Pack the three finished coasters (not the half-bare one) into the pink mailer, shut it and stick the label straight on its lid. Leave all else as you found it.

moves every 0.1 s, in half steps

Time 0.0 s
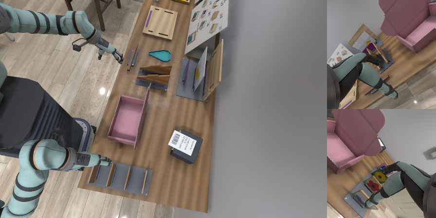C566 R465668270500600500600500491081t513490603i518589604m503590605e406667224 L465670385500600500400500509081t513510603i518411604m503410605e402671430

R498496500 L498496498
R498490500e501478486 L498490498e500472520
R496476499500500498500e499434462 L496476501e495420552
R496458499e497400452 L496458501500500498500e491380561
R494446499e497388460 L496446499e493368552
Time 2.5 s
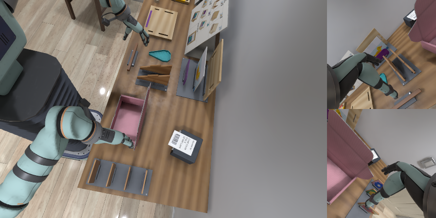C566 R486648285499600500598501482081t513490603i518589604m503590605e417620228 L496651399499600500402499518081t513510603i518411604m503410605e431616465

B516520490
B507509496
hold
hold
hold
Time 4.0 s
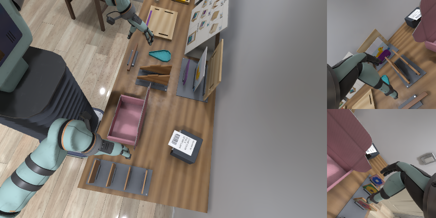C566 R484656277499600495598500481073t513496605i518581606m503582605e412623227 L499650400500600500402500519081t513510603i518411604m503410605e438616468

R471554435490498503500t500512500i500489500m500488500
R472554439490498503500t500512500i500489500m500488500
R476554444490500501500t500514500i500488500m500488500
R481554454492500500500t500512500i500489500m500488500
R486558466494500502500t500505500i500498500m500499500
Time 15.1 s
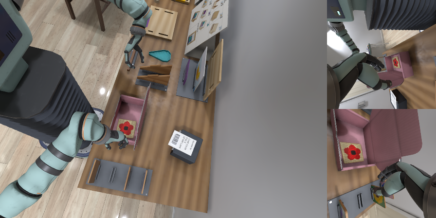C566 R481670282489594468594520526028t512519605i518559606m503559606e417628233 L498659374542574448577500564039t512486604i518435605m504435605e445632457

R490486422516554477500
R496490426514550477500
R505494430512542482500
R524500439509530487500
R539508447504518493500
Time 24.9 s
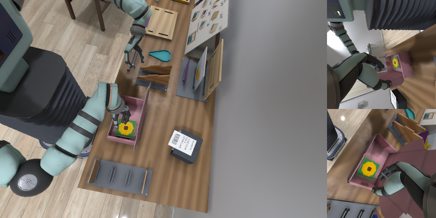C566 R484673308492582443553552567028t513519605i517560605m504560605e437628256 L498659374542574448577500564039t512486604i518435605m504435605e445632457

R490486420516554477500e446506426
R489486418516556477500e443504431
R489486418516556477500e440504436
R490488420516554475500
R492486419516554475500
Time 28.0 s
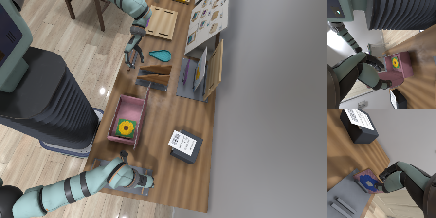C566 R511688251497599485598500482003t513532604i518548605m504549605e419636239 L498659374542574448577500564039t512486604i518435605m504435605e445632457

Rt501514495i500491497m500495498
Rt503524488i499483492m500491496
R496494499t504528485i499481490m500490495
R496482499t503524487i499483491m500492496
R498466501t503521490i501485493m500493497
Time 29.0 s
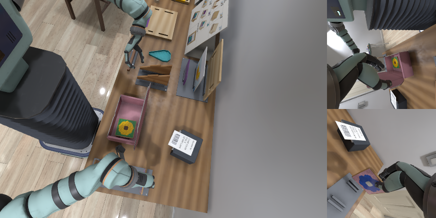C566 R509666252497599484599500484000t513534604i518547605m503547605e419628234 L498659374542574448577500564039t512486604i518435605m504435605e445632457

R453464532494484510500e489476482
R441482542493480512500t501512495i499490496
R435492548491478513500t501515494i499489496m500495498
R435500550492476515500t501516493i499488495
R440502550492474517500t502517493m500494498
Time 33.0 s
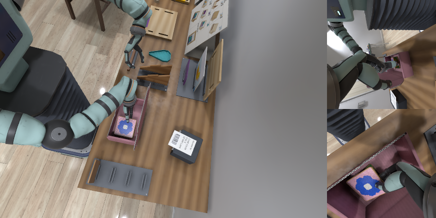C566 R490698321501564423512576563001t513534604i517546605m504548605e441637286 L498659374542574448577500564039t512486604i518435605m504435605e445632457

Rt502513495
Rt501509497i500493497m500495498
R498496499t500503499i500498499m500498499
R498494501t500499500i500501500m500501500
Rt500498500i500501500m500501500
R498494499t500498500i500501500m500502500
R498492499t500498500i500502500m500502500
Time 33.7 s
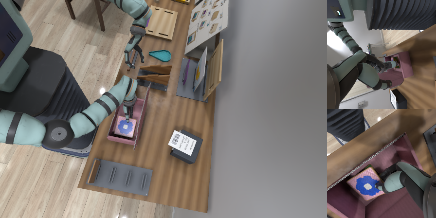C566 R490698321501564423512576564005t512532604i517549605m504549606e442637286 L498659374542574448577500564039t512486604i518435605m504435605e445632457

R498494501t500494500i500506500m500505500
R498496509506500498500t500488501i500511500m500511500
R501494516513500496500t500485501i500513500m500512500
R499488517516500498500
R498480513514500498500
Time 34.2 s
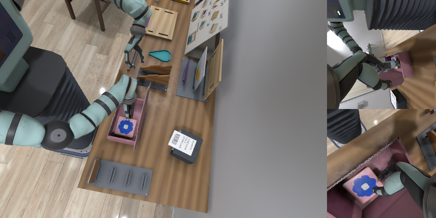C566 R490697324502570428513571569031t512518605i517562605m503562606e441637285 L498659374542574448577500564039t512486604i518435605m504435605e445632457

R494464508512500497500
R488448501
R484438496504500499500
R485432492504504501500
R485434485506510500500 L499496496500502500500
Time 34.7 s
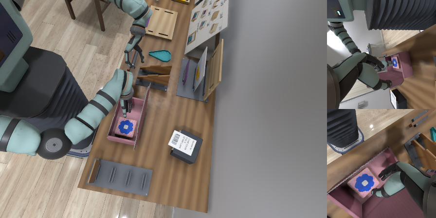C566 R488683325503574433515566574035t512515605i517563605m503563606e443632277 L498659374542574448577500564039t512486604i518435605m504435605e445632457

R485442477510516499500 L501498496499504498500
R484452467518526499500 L503498495499508498500
R486458458524536497500 L504498493498510499500
R488466449530544496500e467508428 L506498490498510499500
R488474443536550496500e453518424 L506496490498512499500
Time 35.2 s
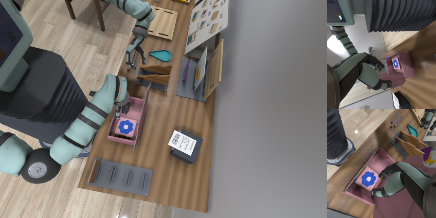C566 R484672318491584447534553578035t512515605i517563605m503563606e439629261 L499659373540573444581500558039t512486604i518435605m504435605e447632454

R487478439538552495500e445520422 L506496490498514499500
R487480439538554495500e437522424 L506498490498514499500
R487480439538554495500e430522430 L507498490498514499500
R486480437538554495500e422522437 L507498490498514499500
R487482439538554495500 L507498490497514497500
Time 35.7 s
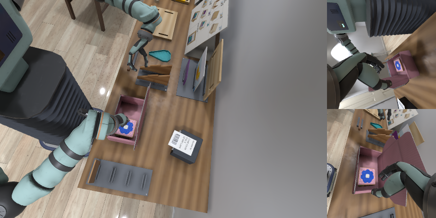C566 R480666301479598494577520561035t512515605i517563605m503563606e420635240 L501659370532571437589501546039t512486604i518435605m504435605e452632449

R490484443538554495500 L507498490498514499500
R495486447538552493500 L507498490499512498500
R503488451536550494500 L509500489499512498500
R509488458534548496500 L511500488498512499500
R516490462534548496500e454532501 L513498486498510499500
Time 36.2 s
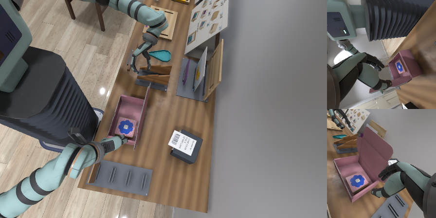C566 R481662288491593537598501520035t512515605i517563605m503563606e400641231 L504659366524569432594501534039t512486604i518435605m504435605e456632442

R524492466534548495500 L513500486498510499500
R529494471531546493500 L513500486498510499500
R532494474532544495500 L513498486499508498500
R535494476532544495500 L512500484499508498500
R535494478530544496500 L514500484498508499500
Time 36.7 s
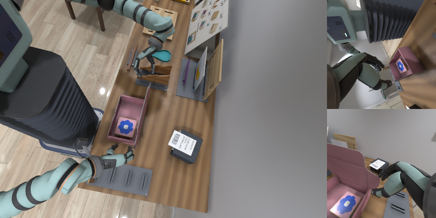C566 R491660280517576562597498476035t512515605i517563605m503563606e393650235 L508660362518568429597500525039t512486604i518435605m504435605e461631434

R534496480527542494500 L512500484498508499500
R520498488517526495500 L507498490
hold
R499496502500502500500
hold
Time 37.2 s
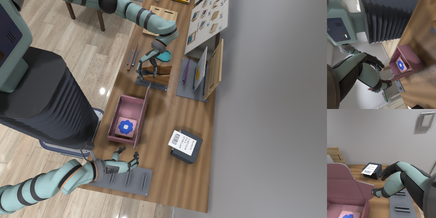C566 R496660277532567567590500457035t512515605i517563605m503563606e392655239 L510660359516567427598500522039t512486604i518435605m504435605e463630429

hold
hold
hold
R499496502
R499496504 L496496501
hold
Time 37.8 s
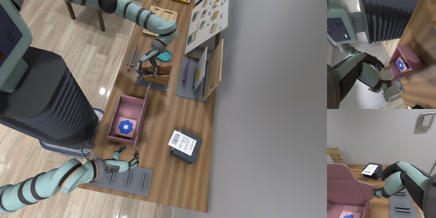C566 R496660278532567567590500457035t512515605i517563605m503563606e393655240 L510660360516567427598500522039t512486604i518435605m504435605e463630429

hold
R498498501
hold
R500502506t501507500i500495500m500494500 L499502496t500495500i500505500m500504500
R504512515 L502512485
R508518523i500495500m500494500 L502518479m500504500
R509520524500502500500t500506500i500495500m500494500 L502520479t500496500i500504500m500504500
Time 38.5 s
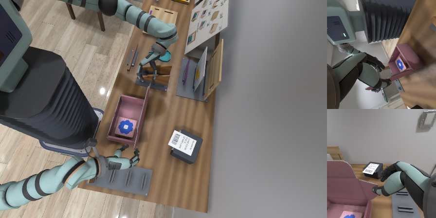C566 R497662280532567567590500457026t513521605i517559605m503558606e394656242 L511662357516567427598500522032t512483604i518439605m504438605e464631426

R509518524t500505500i500495500m500494500 L502520477i500504500m500504500
R507520525t500505500i500495500m500494500 L502520479t500497500i500504500m500504500
R505514519500502500500t500505500i500495500m500494500 L501514483t500497500i500504500m500504500
R501504510499506498500t500505500i500495500m500494500 Lt500497500i500504500m500504500
R497498503499506498500t500506500i500495500m500494500 Lt500497500i500504500m500504500
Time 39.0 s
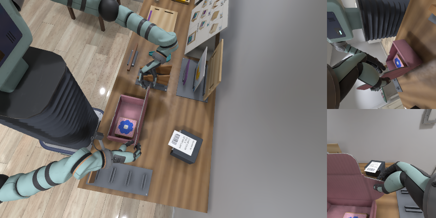C566 R500667286533567566589500455011t513528605i517552605m504550606e395660247 L512668352516567427598500522022t513479604i518444605m504443605e465632421

R496496501500506500500t500506500i500495500m500494500 L496496501500498500500t500497500i500504500m500504500
R498496501500506500500t499506499i500495500m500498499 Lt500497500i500504500m500504500
R498496501500506500500t500501499i500494500 L498498501500498500500t500497500i500504500m500504500
R493498504500512500500i500494500 L492498502500492500500t500496500i500504500m500504500
R484498509500522500500t501514495i500493497m500492497 L482496501500484500500t500496500i500504500m500504500
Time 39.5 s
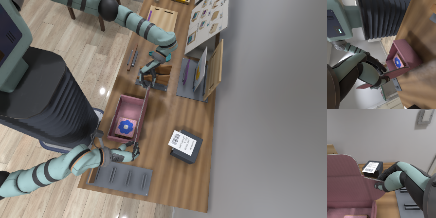C566 R499668286539567563585500448002t513531605i517545606m503547606e394662250 L511668352518567428597500525011t513474604i518451605m504450605e464633422

R477498513500530500500t503527488i499486492m501488495 L475496501500478500500t500496500i500505500m500504500
R473496516500534500500t505536479i499481487m501485492 L472496498500472500500t500498500i500505500m500504500
R476496517500534500500t506534480i498481488m501484491 L472496496500472500500t500501500i500505500m500504500
R482498518500530500500t506532481 L475498493498476499500t501492498i500504498m500501499e476516532
R486498516500528500500 L481498491498480499500t502478491i499511494m500504497
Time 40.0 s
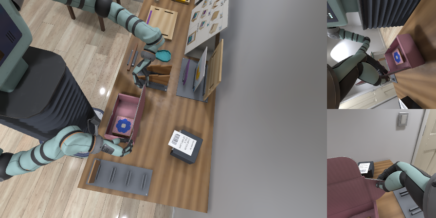C566 R494667289556567549566500425000t511536604i518543604m504547606e389671266 L505668351535567435588500547006t513474605i518458605m504454605e456640434

R486500516500526500500t508531482 L483500490500480500500t504466483i498517489m500508495
R487500518500526500500e499512540 L480500489500480500500t504467482i498516490m500510495
R485502521502526499500e501506525 L478502488498478501500
R484504523503526497500m501482490e501506525 L477504486498478499500
R484506525501526498500e501504527 L477504484498478499500m501505497
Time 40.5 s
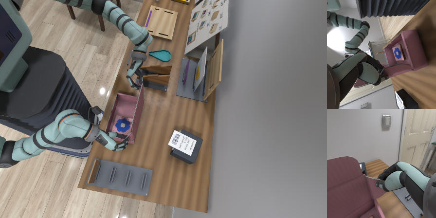C566 R490668292567566534545500411000t512537603i518545605m503547606e388674276 L501668349549566443576499565000t513469603i518460603m503458603e450643440

R488506524501524498500e507502525 L479506483498480499500i498516490
R491506521501522498500e509500518 L482508482498484499500
R493506519502520499500i498479488m501486492e513500515 L485508484498486499500t503471484i498519489
R495506518502520499500e510500522 L485510484500486500500
R491510519501522498500e502504535 L482514482499484498500i498521487m501504498
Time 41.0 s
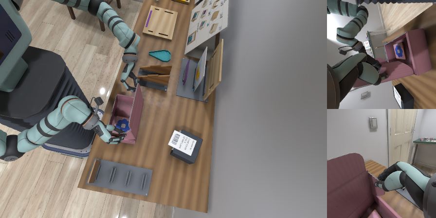C566 R488669296574564518524500403000t515535604i518545605m505544605e389675282 L497669347559564451564500577000t514467602i517457604m503458603e445647442

R484516523502524493500 L476520482496484495500
R483518521502518493500 L475524484496488495500
R487518514503508495500 L480524489497494497500t503472484i499520488m500505497
R488518508501500498500t502532481m499489494 L485526492498500499500
R489520505501496498500 L488528493499502498500
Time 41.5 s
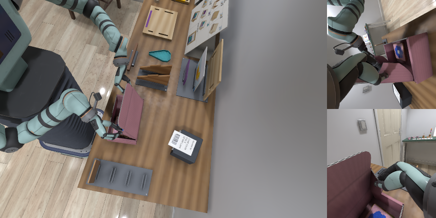C566 R483673300580560508510499400000t516535604i518545605m505543605e385676288 L491673346567559455556500583000t514467602i517456604m503459602e438653444

R490522503503494495500 L490530494499502496500
R490522503502492493500 L490530494497500497500
R488522503502490493500 L491532498496498495500
R488522503502488493500 L490532501496498495500
R490522503502486493500e472498468 L492532500496496495500
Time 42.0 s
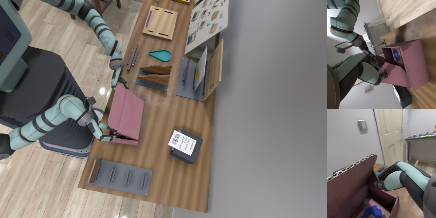C566 R480679299583554512515499401000t517535604i518545605m507544605e379677282 L487678346571553454554500584000t514465602i517456605m502458603e430658444

R490522501502484493500e470498469 L494532500498496494500
R492522500503484495500t500533481m497488493e472496468 L494532502499496496500
R492524500503482495500e474496468 L495534504497496497500t503474486
R494518500503486497500e480496473 L499528502
R496508501502492499500e489498484 L500516500502500499500
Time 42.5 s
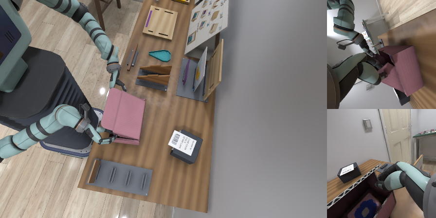C566 R477685299585548523526499404000t515534605i518545605m507544606e372676275 L486684347576548455551500586000t514464601i517455605m502457603e423662444

Lt504475487m502508496
hold
hold
Rt500519492i499489495m498492496
R499498502t501500500i500499500m500499500e491502507
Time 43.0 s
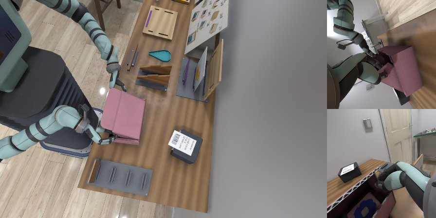C566 R477685299585548523527499404000t515533605i518545605m507544606e372676274 L485685347576548456551500586000t514464602i517455605m503457603e423662444

R497496503t500499500i500501500m500501500e487502514
Rt500499500i500502500m501502500e489502512
R497496503t500499500i500502500m501503500
R494494502t499497500i500502500m501503500
R483488499t499492499i500508499m500509499e477500508
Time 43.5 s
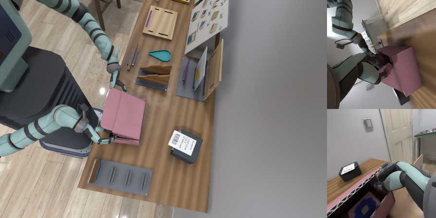C566 R476685299584548524528500404005t515531605i519550606m508548606e369676277 L486685347576548456551500586000t514464602i517455605m503456603e423662444

R473482493500498500500t498487499i500515499m499511499e463500515 L501504498501500502500
R475478486503494503500t498483499i500522498m498517499 L500504500i499522488m501510494
R485474475505488509500t499482500i500520500m499517500
R508468456509476516500t499481500i499517500m498518500
R529464442513464523500t500481500i499515501m498519500e546474398
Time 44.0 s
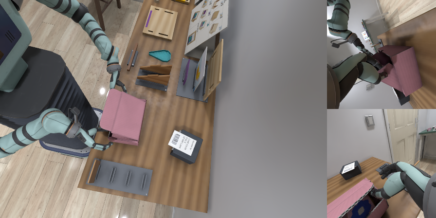C566 R473679294577553535538506408050t513509605i519575605m506570605e365675272 L486685347576548456550500586000t514464602i517455605m503456604e423662444

R546464441515454529500t500481499i499514500m498519500e573454369
R556466449516448533500t500486499m498514500
R562472470518446534500i500504499
R564480492519446536500
R564490513518448534500i500501500
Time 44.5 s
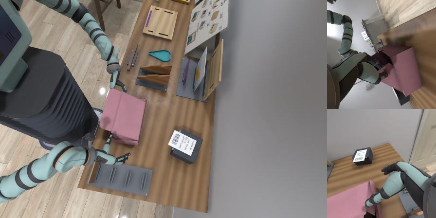C566 R487672285533562571570535437081t513490603i518588604m503589606e389657241 L486685347576548456550500586000t514464602i517455605m503456603e423662444

R562496526518450534500
R556502536515454531500
R549506542512460528500
R539510549511466524500
R528514554509472518500
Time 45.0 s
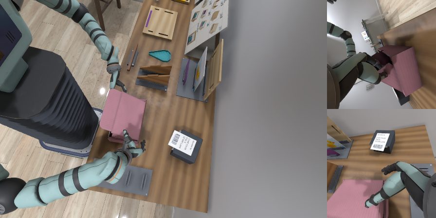C566 R500673295484553583575562475081t513490603i518589604m503589606e418645246 L486685347576548456550500586000t514464602i517455605m503456604e422662444

R518518557506478515500
R513522559505482511500
R506524559505486509500
R501528556502488508500
R497532549502492506500
